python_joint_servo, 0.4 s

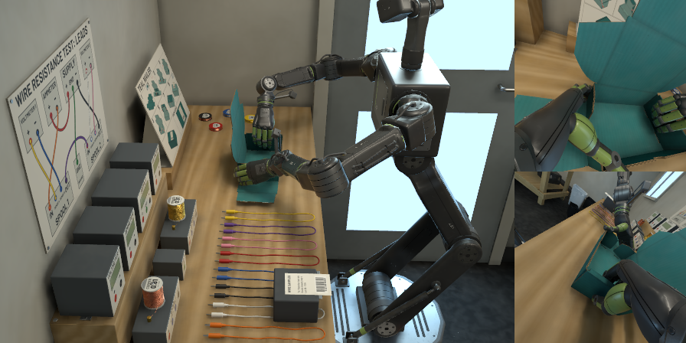R joints 53 55 -62 90 108 -65 -66, 455 -214 33, 0 10 -99, 6 99 10, 4, tips 16 36 124, 21 55 125, 5 55 125, -13 56 121, -28 65 109. L joints 74 37 -106 104 22 -25 137, 482 -26 42, -8 -82 -56, -98 -5 21, 96, tips 28 37 107, 22 -129 109, 4 -128 111, -12 -121 112, -28 -118 91. Torso joints 450. Base. Camera 449 1630 1051, 2 -85 -53, -100 -2 0
right.servo_j([0.927, 0.966, -1.077, 1.577, 1.893, -1.143, -1.146])
right.gripper.move(0.004)
right.move_thumb(0.016, 0.036, 0.124)
right.move_index(0.021, 0.055, 0.125)
right.move_middle(0.005, 0.055, 0.125)
right.move_ring(-0.013, 0.056, 0.121)
right.move_little(-0.028, 0.065, 0.109)
left.servo_j([1.295, 0.638, -1.843, 1.818, 0.383, -0.434, 2.395])
left.gripper.move(0.096)
left.move_thumb(0.028, 0.037, 0.107)
left.move_index(0.022, -0.129, 0.109)
left.move_middle(0.004, -0.128, 0.111)
left.move_ring(-0.012, -0.121, 0.112)
left.move_little(-0.028, -0.118, 0.091)
torso.move(0.450)
base.move(0.000, 0.000, 0.000)

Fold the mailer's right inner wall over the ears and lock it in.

right.servo_j([0.909, 0.958, -1.078, 1.559, 1.889, -1.131, -1.167])
right.gripper.move(0.000)
right.move_thumb(0.018, 0.063, 0.112)
right.move_index(0.020, 0.041, 0.119)
right.move_middle(0.005, 0.044, 0.119)
right.move_ring(-0.012, 0.052, 0.119)
right.move_little(-0.027, 0.061, 0.109)
left.servo_j([1.243, 0.637, -1.820, 1.797, 0.324, -0.430, 2.399])
left.move_thumb(0.015, 0.033, 0.109)
left.move_index(0.021, -0.126, 0.111)
left.move_middle(0.004, -0.126, 0.112)
left.move_little(-0.029, -0.118, 0.091)
